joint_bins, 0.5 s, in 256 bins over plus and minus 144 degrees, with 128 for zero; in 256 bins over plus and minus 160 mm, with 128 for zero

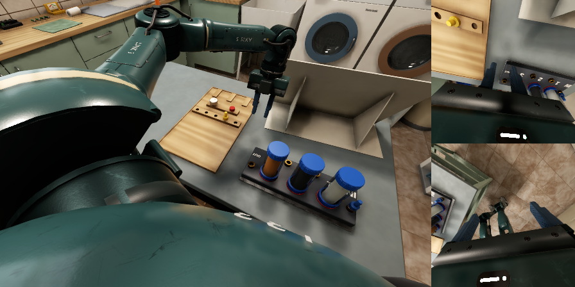R joints 0 122 12 124 -58 81 -123, 327 -336 295, 1 -1 -100, -38 -92 1, 110. L joints 93 51 -100 78 -78 90 -130, 496 321 136, -19 -8 -98, 39 -92 0, 30. Torso joints 435. Base. Head 50 49. Camera 79 59 520, 42 50 -76, 76 -65 0

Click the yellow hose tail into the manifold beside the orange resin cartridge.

128 128 128 128 128 128 128 255 124 137 129 121 128 125 127 69 128 128 128 128 128 128
